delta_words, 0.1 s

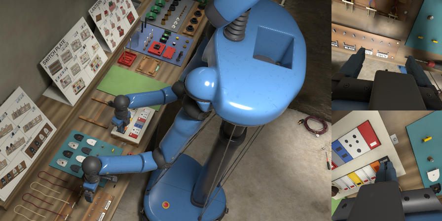R -72 1441 969, 0 100 0, -59 0 -81, 6. L -158 1382 599, 0 100 0, 28 0 96, 94. Base. Camera 1508, 9 79 61, 99 -11 0

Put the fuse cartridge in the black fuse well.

R right 0 tipaway 0 open 20 L right 0 B500500500
